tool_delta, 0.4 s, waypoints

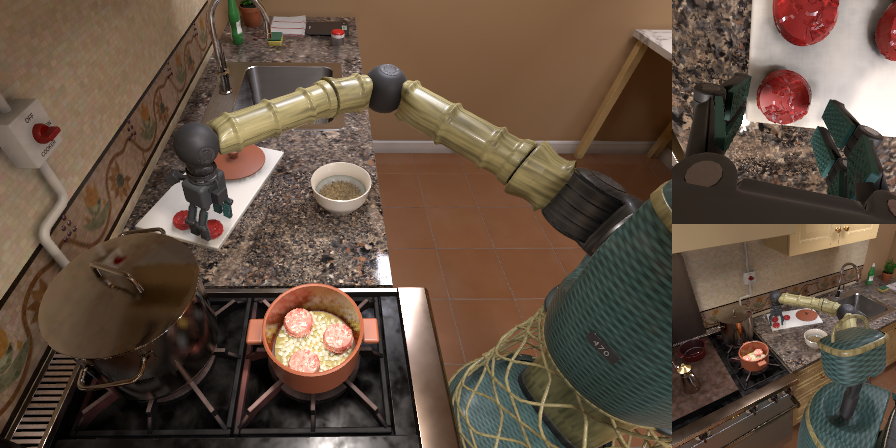R -293 668 642, -10 99 5, 44 0 90, 72. Base. Camera 1638, 1 72 69, 100 -1 0

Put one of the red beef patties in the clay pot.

R497500527 B500500500
